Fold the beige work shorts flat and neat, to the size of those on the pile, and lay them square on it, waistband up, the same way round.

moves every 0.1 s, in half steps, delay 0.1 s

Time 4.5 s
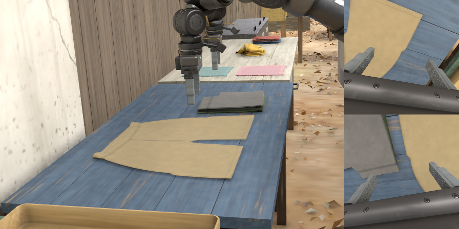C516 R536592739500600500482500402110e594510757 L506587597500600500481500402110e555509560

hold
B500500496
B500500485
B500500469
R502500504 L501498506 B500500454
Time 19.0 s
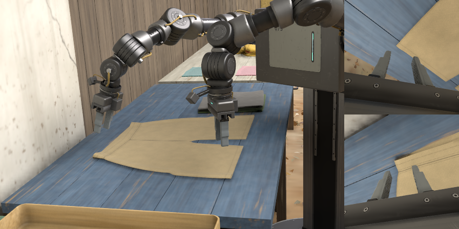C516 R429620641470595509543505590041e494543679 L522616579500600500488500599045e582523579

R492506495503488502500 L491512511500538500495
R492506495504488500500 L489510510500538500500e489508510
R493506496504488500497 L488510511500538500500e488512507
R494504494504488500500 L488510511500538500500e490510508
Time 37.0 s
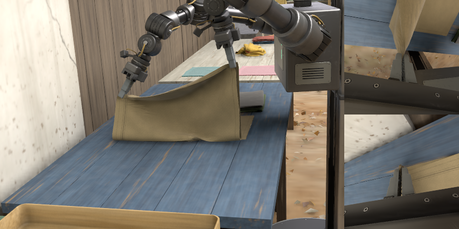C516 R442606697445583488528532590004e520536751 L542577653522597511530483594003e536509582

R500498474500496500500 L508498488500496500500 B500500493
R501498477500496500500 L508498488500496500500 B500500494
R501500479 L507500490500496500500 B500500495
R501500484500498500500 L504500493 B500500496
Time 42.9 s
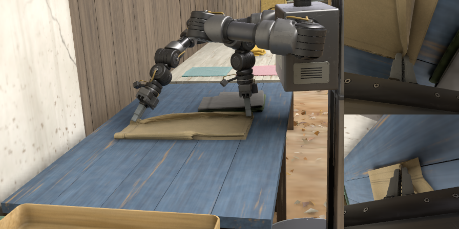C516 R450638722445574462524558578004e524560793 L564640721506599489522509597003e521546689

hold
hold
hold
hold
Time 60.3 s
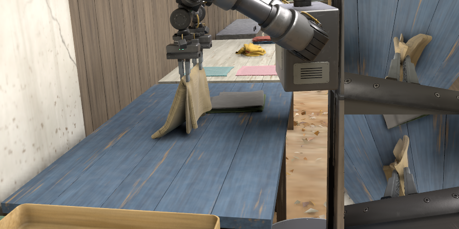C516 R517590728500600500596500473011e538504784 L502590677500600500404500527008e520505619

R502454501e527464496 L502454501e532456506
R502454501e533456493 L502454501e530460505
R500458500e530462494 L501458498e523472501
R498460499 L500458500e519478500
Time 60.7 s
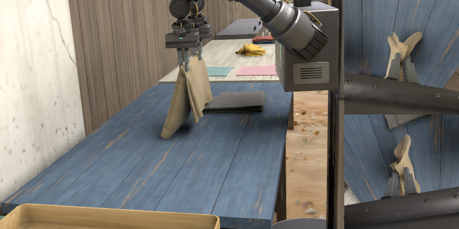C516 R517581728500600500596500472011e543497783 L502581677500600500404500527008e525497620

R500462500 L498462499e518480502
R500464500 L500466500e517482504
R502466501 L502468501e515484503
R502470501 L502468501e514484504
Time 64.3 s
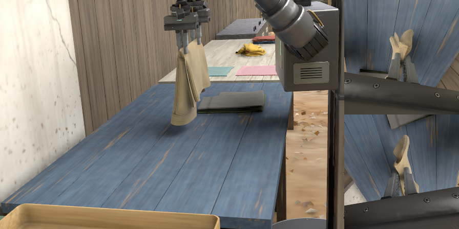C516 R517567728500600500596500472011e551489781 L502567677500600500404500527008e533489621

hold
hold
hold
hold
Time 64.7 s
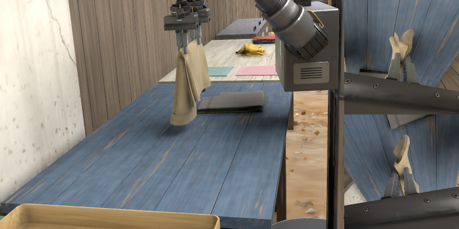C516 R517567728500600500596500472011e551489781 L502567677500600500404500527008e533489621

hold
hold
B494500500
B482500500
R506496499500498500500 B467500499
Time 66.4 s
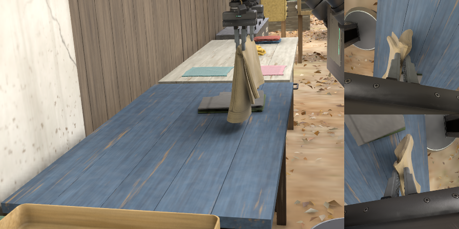C516 R566567723500600500596500471011e601489775 L550567672500600500404500529008e581488616

R506498506 L504496505 B500500448
L506496506500502500500 B500500438
R505498503500502500500 B500500431
R499500502 B500500428
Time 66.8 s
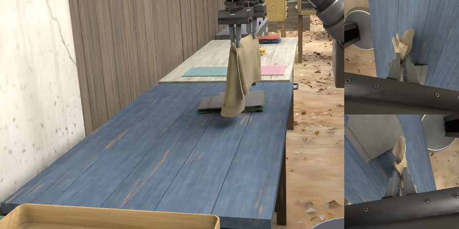C516 R573567740500600500590500456008e613489785 L549567693500600500410500544008e571489630

L498500499 B500500429
B500500435
B500500443
B500500456
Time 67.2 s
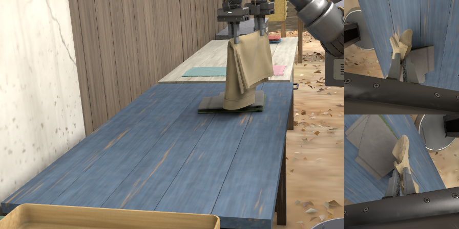C516 R585567760500600500579500438008e634489795 L552567718500600500421500562008e561489652

R499498497 B500500470
L497500493 B500500486
R496498495
L499498494
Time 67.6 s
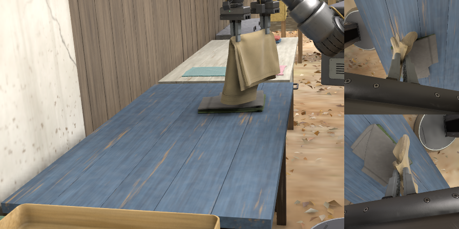C516 R590567766500600500574500433008e645489798 L555567727500600500426500567008e557489663

L499498497500500500500
hold
R503500502
hold
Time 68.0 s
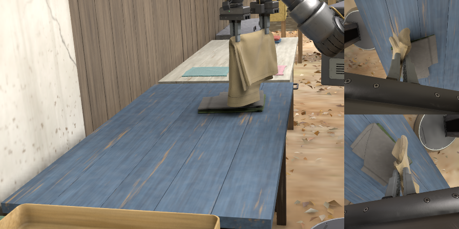C516 R590567765500600500574500433008e644489798 L554567726500600500426500567008e557489662

hold
hold
hold
hold
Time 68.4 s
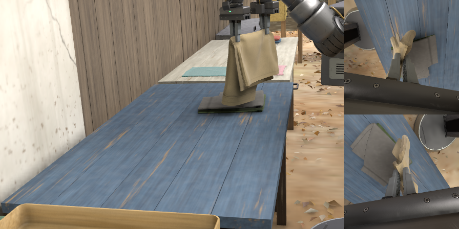C516 R590567765500600500574500433008e644489798 L554567726500600500426500567008e557489663

hold
hold
hold
hold
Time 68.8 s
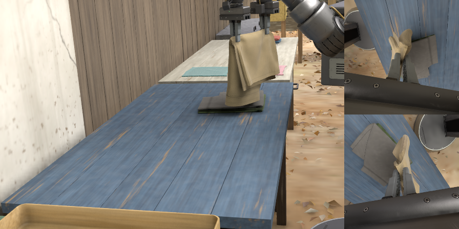C516 R590567765500600500574500433008e644489798 L554567726500600500426500567008e557489663

hold
hold
hold
hold
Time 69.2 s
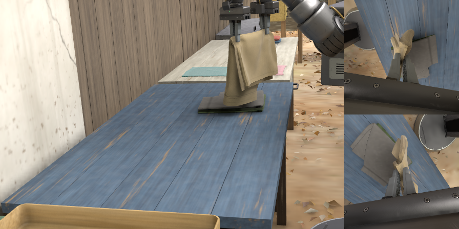C516 R590567765500600500574500433008e644489798 L554567726500600500426500567008e557489663

hold
hold
hold
hold
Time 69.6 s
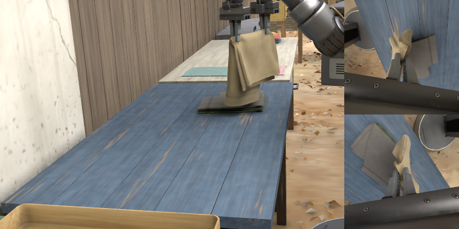C516 R590567765500600500574500433008e644489798 L554567726500600500426500567008e557489663

hold
hold
hold
hold
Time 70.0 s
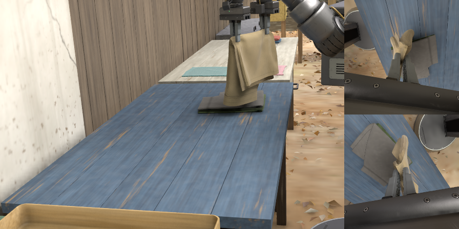C516 R590567765500600500574500433008e644489798 L554567726500600500426500567008e557489663

hold
hold
hold
hold
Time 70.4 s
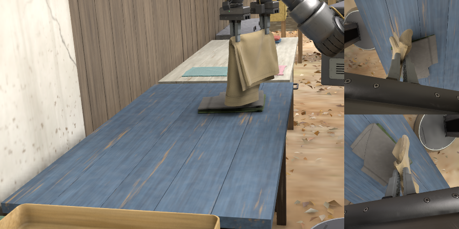C516 R590567765500600500574500433008e644489798 L554567726500600500426500567008e557489663

hold
hold
hold
hold
hold
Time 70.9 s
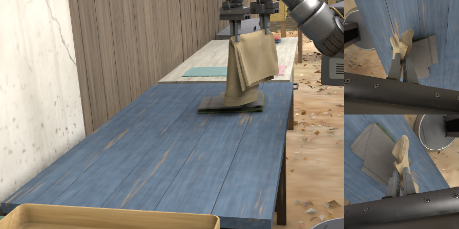C516 R590567765500600500574500433008e644489798 L554567726500600500426500567008e557489663

hold
hold
R495500504502500501500 L496500502499500502500
R490500508501498503500 L492500505501498503500
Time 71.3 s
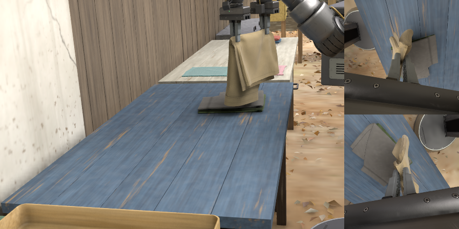C516 R590567765500600500574500433008e644489798 L554567726500600500426500567008e557489663

R485500512501496506500 L488500507501496506500
R480500516501496506500 L487500508501496506500
R476500518501496506500 L483500511500496507500
R473502520502494508500 L480502513502494508500
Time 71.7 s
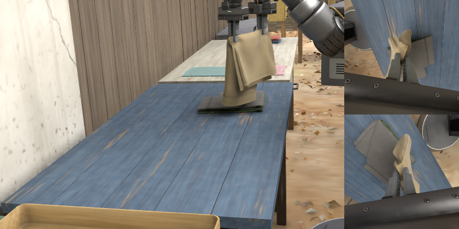C516 R586567768497600501576503435008e644489798 L552567728497600501424498565008e558489664

R469502523503492509500 L477502514503492509500
R465502525503492509500 L476500515502492511500
R462500525502492511500 L475500517502492511500
R460500529504492512500 L474502519502492511500
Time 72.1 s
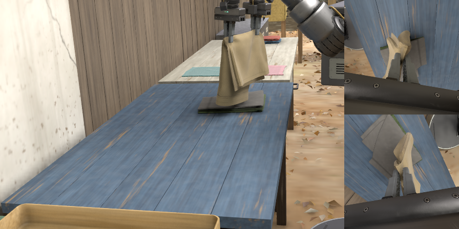C516 R580568772491600502579508439008e643490799 L547567731491600502421492561008e558489666

R458500532504492512500 L470502521503492514500
R455502533504490512500 L468502520505490515500
R452502533505490515500e497506505 L467502521505490515500
R448502536505490515500e495508504 L466502523505490515500
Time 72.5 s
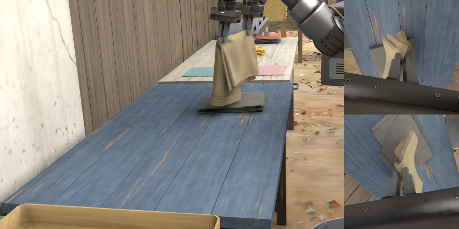C516 R571568779483598504582517445008e641492800 L541568735482598504418483555008e559490670

R446502536505490515500e492510505 L466502523505488515500
R447502537506488516500 L465502525505488515500
R444502538506488516500 L465502525506488516500
R444502538506488516500 L464502527506488516500
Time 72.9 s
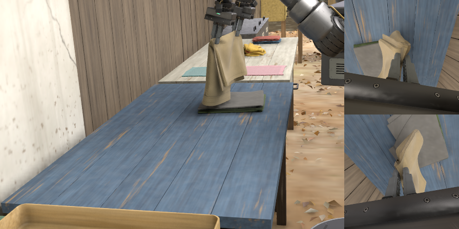C516 R560569787472596506584527452008e640494801 L534569740472596505416473548008e560491675

R444502538507490514500 L464502527507490514500e506504523
R444502538509490515500 L464504527507490514500
R443502537508488517500 L465502525508490517500
R444502535509488515500 L466502526508488517500
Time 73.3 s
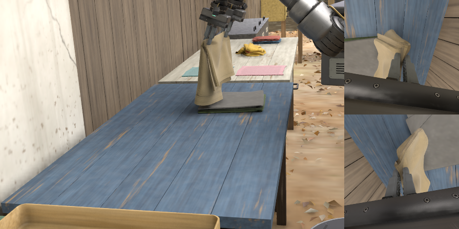C516 R548570794462592508584537460008e636498802 L527570746462592507416463540007e560492680

R446502536509490515500 L466502526507488514500
R448500533507490514500 L466502526507490514500
R450500532507490514500e487516501 L468502524507492514500
R452502531507492514500 L470502524508490513500
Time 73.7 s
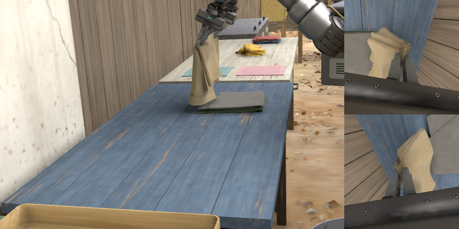C516 R537570802453588509583547469008e633503803 L520570752453588509418452531007e561495685

R453500529508492513500 L473502520508490513500
R457500527508492513500 L473500520507492512500
R460500524507492512500 L474500519507494512500
R463502524507494512500 L476500518507494512500
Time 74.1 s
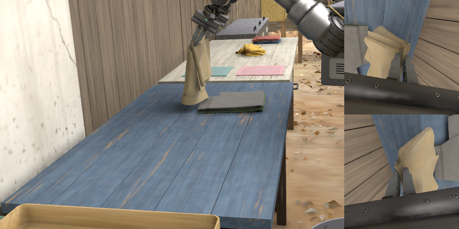C516 R528571808445583511580556477008e629507803 L514571756445583511420445524007e561498690

R467500521506496509500 L479500517505494510500
R469500518506496509500 L481500514505494508500
R473500516506496509500 L485500512505494508500
R477500514505496508500 L486500510506496506500
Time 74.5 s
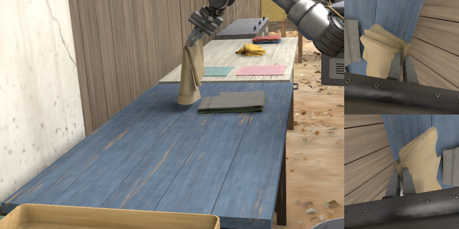C516 R521572812440579512577561482008e626510803 L510571760440579511423439518007e561501694

R482498512504496505500 L489500510504498505500
R486498510504498505500 L491498506504498505500
R492500505 L495498504
R498498503502500501500
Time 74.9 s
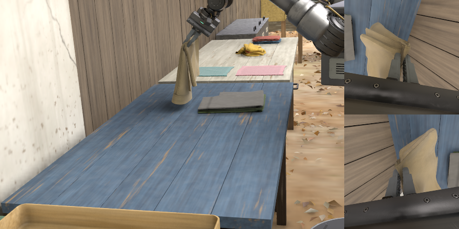C516 R517572814437577512575564485008e625513803 L507572762437577512425436515007e561503695

hold
hold
R501498498
hold
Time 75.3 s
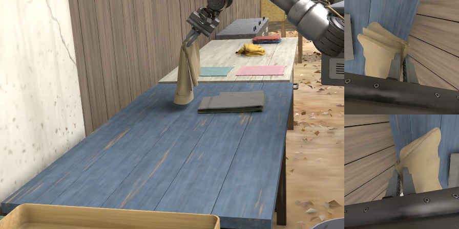C516 R517572814437577512575564485008e624513803 L507572762437577513425436515007e561503696

hold
hold
hold
hold
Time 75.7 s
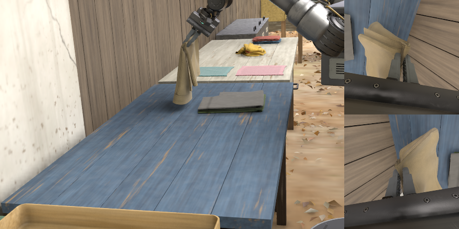C516 R517572814437577513575564485008e624513803 L507572762437577513425436515007e561503696

hold
hold
hold
hold
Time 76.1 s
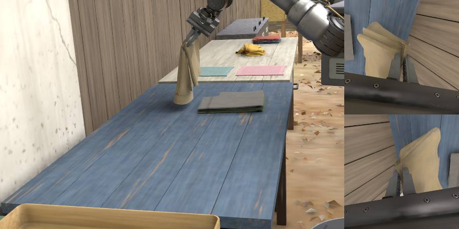C516 R517572814437577513575564485008e624513803 L507572762437577513425436515007e561503696

hold
hold
hold
hold
